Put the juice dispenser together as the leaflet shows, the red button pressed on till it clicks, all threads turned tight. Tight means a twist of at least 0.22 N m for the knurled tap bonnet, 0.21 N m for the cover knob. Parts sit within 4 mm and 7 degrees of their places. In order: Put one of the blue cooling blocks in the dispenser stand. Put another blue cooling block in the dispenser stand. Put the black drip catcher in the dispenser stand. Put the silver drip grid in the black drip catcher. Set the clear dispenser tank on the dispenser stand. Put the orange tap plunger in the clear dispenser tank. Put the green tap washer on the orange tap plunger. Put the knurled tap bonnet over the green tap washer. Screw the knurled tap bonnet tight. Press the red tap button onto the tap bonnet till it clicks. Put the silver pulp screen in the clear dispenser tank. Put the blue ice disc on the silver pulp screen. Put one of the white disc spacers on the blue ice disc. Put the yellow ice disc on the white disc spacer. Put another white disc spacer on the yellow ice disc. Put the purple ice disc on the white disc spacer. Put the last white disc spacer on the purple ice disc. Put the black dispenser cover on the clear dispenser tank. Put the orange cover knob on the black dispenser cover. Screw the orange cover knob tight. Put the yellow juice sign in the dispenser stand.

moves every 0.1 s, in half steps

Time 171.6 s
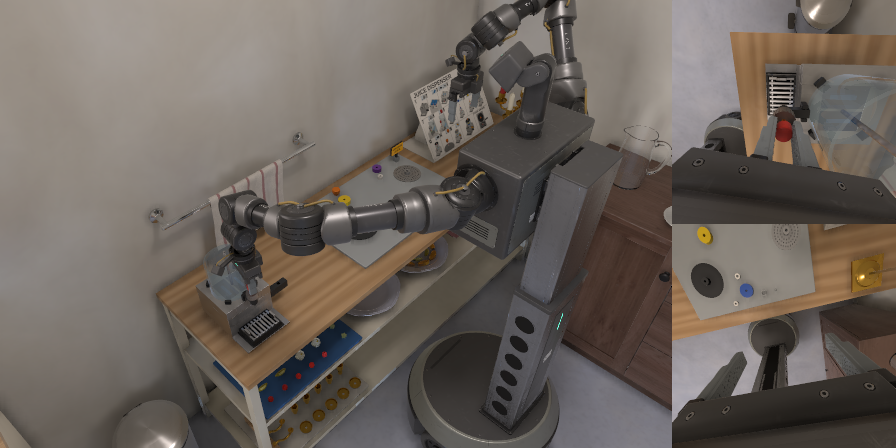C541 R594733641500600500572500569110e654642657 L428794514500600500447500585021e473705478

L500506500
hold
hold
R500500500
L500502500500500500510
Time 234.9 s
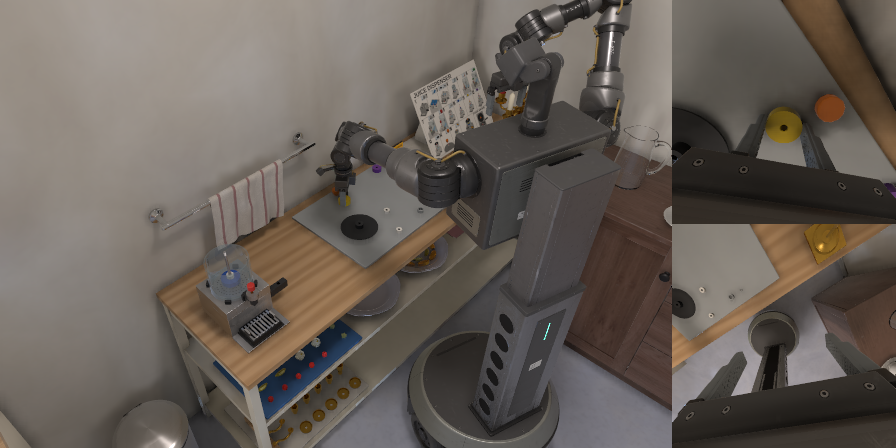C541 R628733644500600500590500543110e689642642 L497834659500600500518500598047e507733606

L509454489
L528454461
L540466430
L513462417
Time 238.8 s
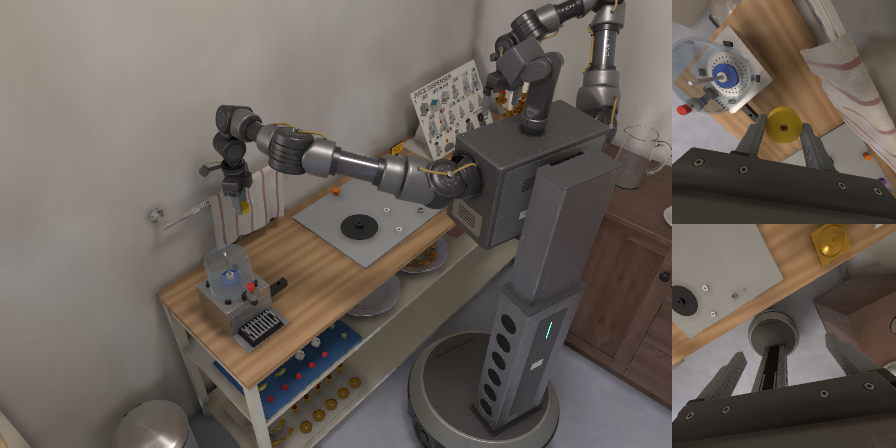C541 R623733645500600500588500547110e684642646 L419765567500600499513501599047e465690530

R495498497 B500500556
L499502494 B500500551
B500500536
L504496505 B500500517
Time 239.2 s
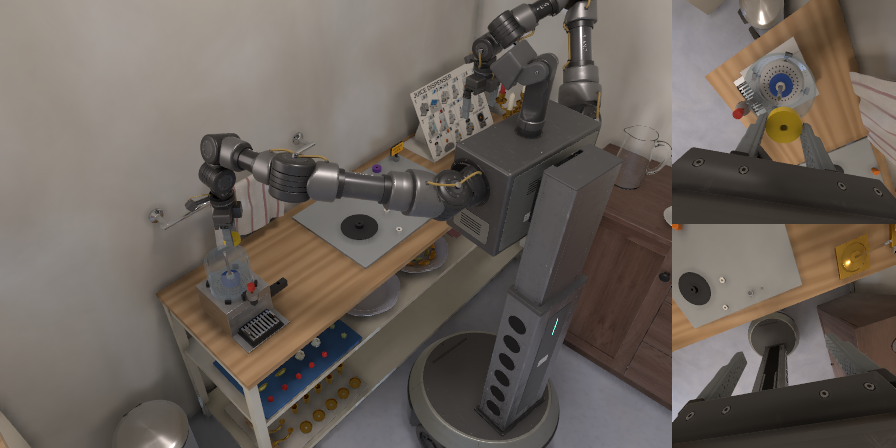C541 R606733643500600500580500560110e667642653 L416766535501600500498500600047e468690506

R507502504 L503494509
hold
hold
L499502497
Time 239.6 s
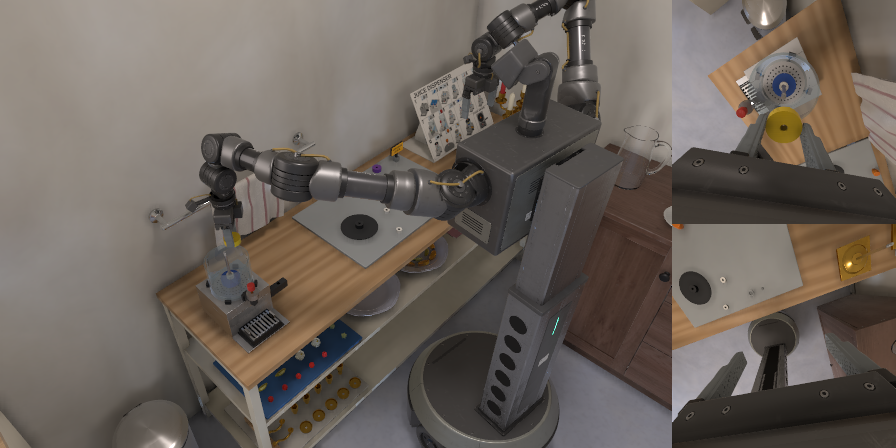C541 R607734644500600500580500560110e667642654 L417765536500600499498501600047e468690506

hold
hold
hold
hold
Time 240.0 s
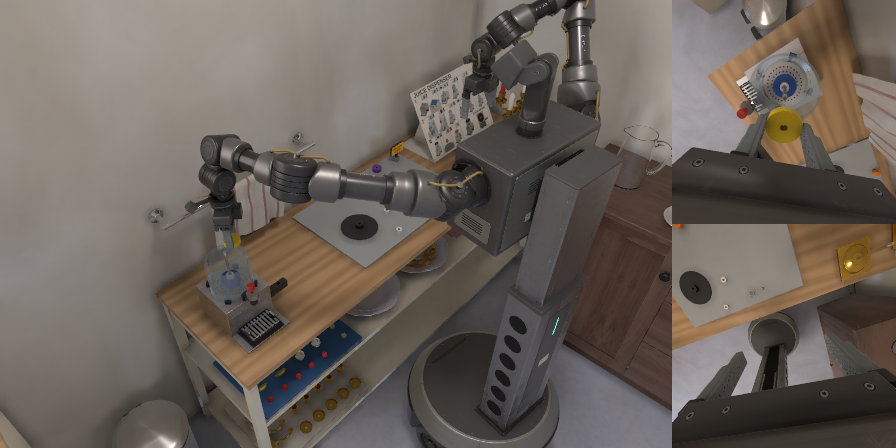C541 R606733643500600500580500560110e667642654 L416765536500600500498500600047e468690506

hold
hold
L483508496
L470516494
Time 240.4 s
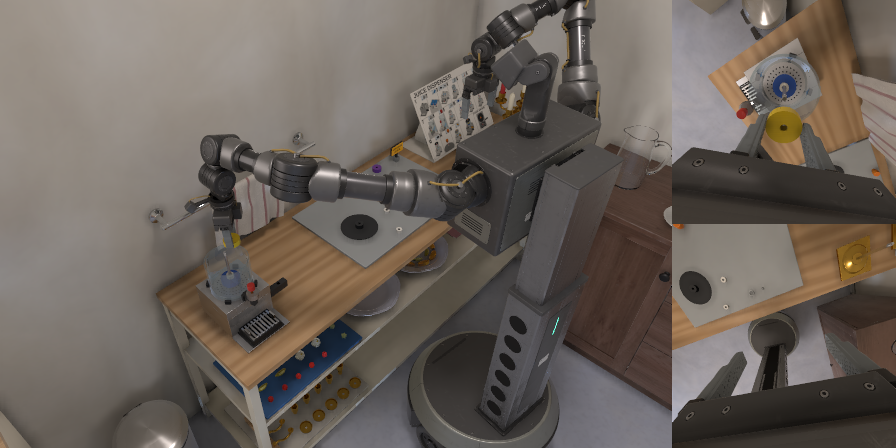C541 R606733643500600500580500560110e667642654 L415766535500600500498500600047e468691507

L469518496
L475518495
L485516497
L495514497
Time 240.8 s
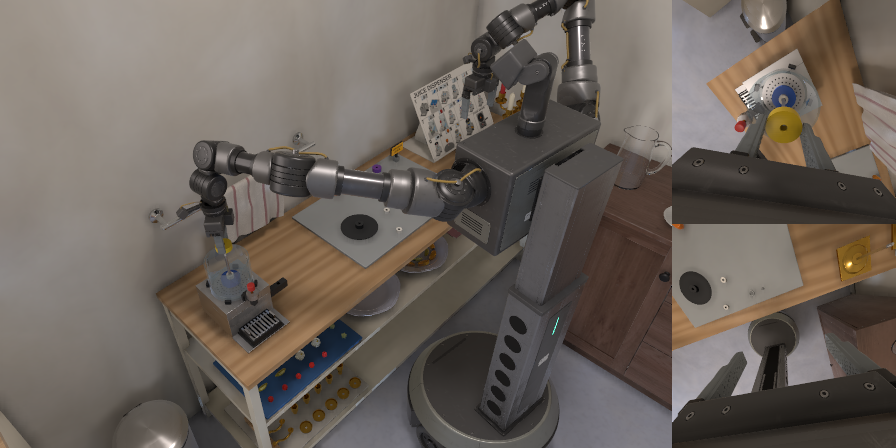C541 R606733643500600500580500560110e667642654 L410770535501600500498500600047e467694514

L501512498
L501512498
L500512500
L499510502
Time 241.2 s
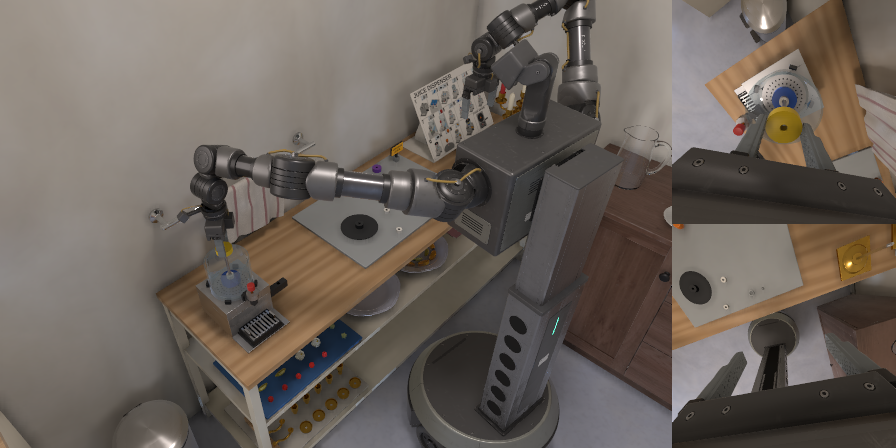C541 R606733643500600500580500560110e667642654 L410772534500600500498500600047e467695513

L502506501
hold
hold
hold
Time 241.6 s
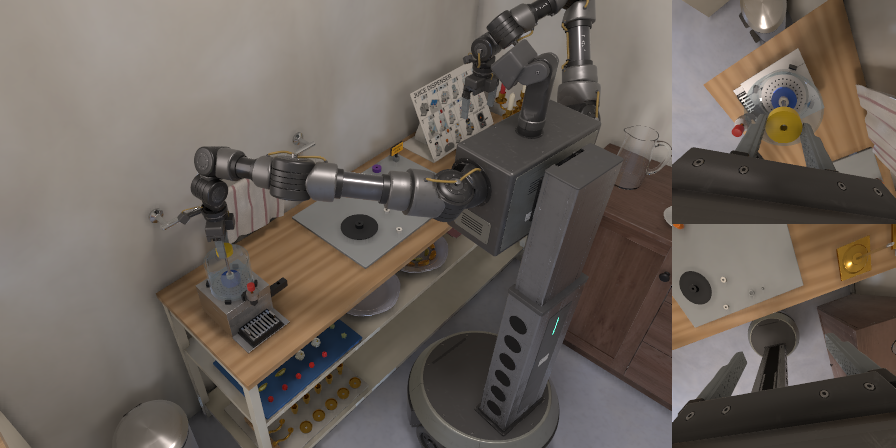C541 R606733643500600500580500560110e667642654 L410774534500600500498500600047e467696513

L500518500
L500538500
L500548500
L500548500
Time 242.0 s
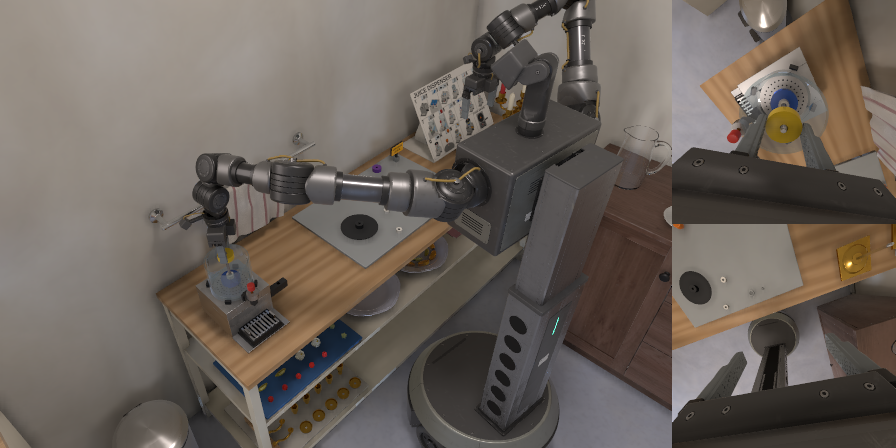C541 R606733643500600500580500560110e667642654 L410780534500600499498501600047e466699513

L500548500
L503550499
L502546501
L500542500
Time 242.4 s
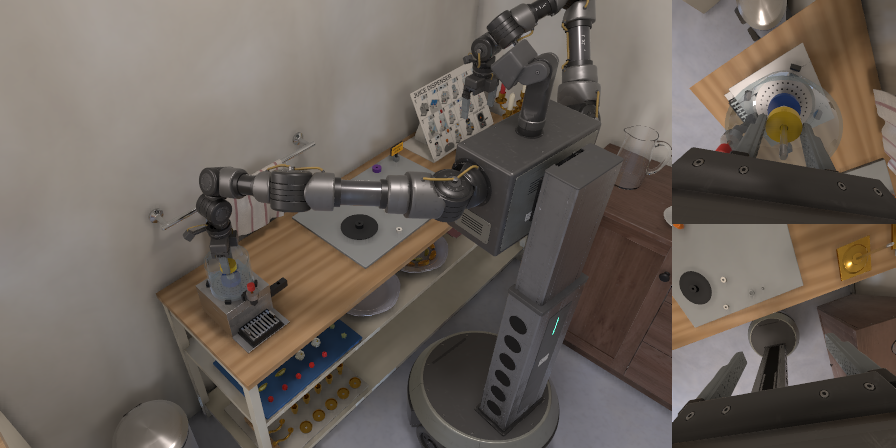C541 R606733643500600500580500560110e667642654 L410791534500600500498500600047e465705512

L500530500
L500518500
L500508500
hold
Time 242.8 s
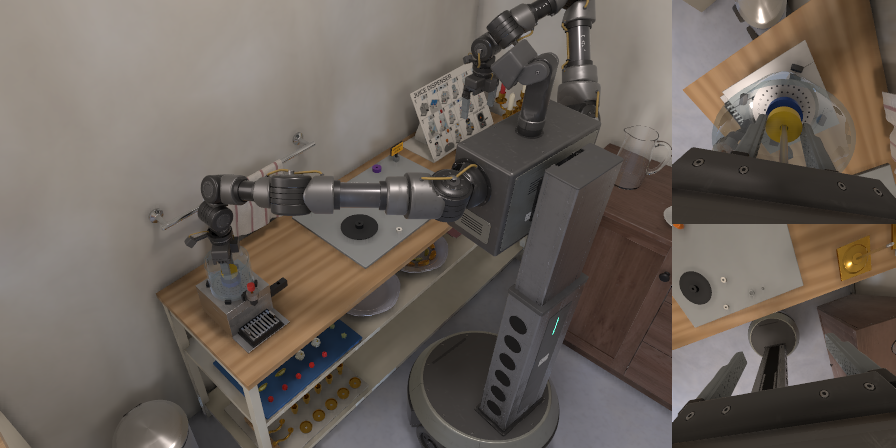C541 R606733643500600500580500560110e667642654 L410795534500600500498500600047e465708513

hold
L502498501500500500510
hold
hold
